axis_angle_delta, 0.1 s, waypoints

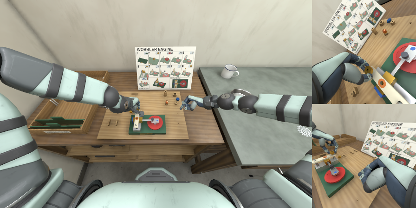R 443 -138 140, -25 67 -69, 94 35 0, 0, tips 18 37 68, 14 41 105, 5 37 62, -9 34 56. L 451 108 115, -1 -2 -100, -99 16 1, 17, tips 12 -25 104, 20 -55 106, 6 -53 105, -8 -34 53. Base. Head 0 53. Camera 128 0 596, 60 0 -80, 0 -100 0

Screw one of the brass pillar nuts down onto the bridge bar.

right position: 0.0 -0.1 0.0; rotation: -0.34 -0.69 0.64 0.3; thumb: 0.0 0.0 0.0; index: 0.0 -0.1 0.0; middle: 0.0 0.0 0.0; ring: 0.0 0.0 0.0
left position: 0.0 -0.3 -0.1; rotation: 0.00 -0.01 -1.00 36.1; gripper: 0.2; thumb: 0.2 -1.2 -0.3; index: -0.1 0.8 -0.2; middle: -0.1 0.5 -0.2; ring: 0.0 0.0 -0.2
base: 0.0 0.0 0.0
head: -0.3 0.0
